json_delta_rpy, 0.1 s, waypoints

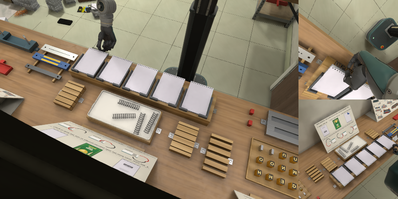R 364 -420 49, 91 5 -42, -42 5 -90, 2, tips 18 33 107, 18 57 109, 6 43 69, -10 41 61, -22 40 56. Base. Camera 935 83 817, -46 -18 -87, -38 93 1

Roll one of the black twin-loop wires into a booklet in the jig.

{"arm": {"position": {"x": 0.6, "y": 0.1, "z": 4.3}, "grip": 0.00, "thumb": {"thumb_x": -0.1, "thumb_y": 1.6, "thumb_z": -1.1}, "index": {"index_x": 0.1, "index_y": -2.3, "index_z": -1.8}, "middle": {"middle_x": -0.1, "middle_y": 0.0, "middle_z": 0.4}, "ring": {"ring_x": -0.1, "ring_y": -0.3, "ring_z": 0.1}, "little": {"little_x": 0.5, "little_y": -1.1, "little_z": 1.3}}}
